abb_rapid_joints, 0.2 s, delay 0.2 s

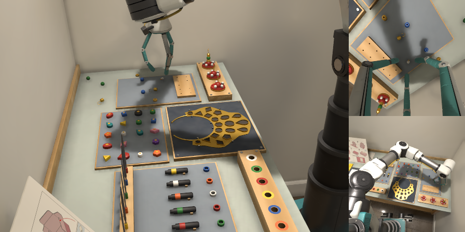R joints -52 63 -114 97 107 82 138, -492 -435 57, 1 0 -100, -99 -17 -1, 53, tips 0 -33 200, 29 16 199, -29 16 199. Torso joints 434. Base. Camera 787 -716 658, -83 21 -53, 27 96 -4
MoveAbsJ [-51.9,63.3,-113.8,97.4,107.4,82.1,138.3], vmax, fine, tool0;
g_MoveTo 53.5;
Set_thumb [0.0,-33.4,199.8];
Set_index [28.7,16.5,199.5];
Set_middle [-28.5,16.5,199.3];
Set_torso [433.9];
Set_base [0.0,0.0,0.0];

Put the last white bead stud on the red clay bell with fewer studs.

MoveAbsJ [-51.6,63.2,-113.5,97.3,107.8,81.5,138.5], vmax, fine, tool0;
g_MoveTo 53.8;
Set_index [28.9,16.5,199.5];
Set_middle [-28.1,16.2,199.2];
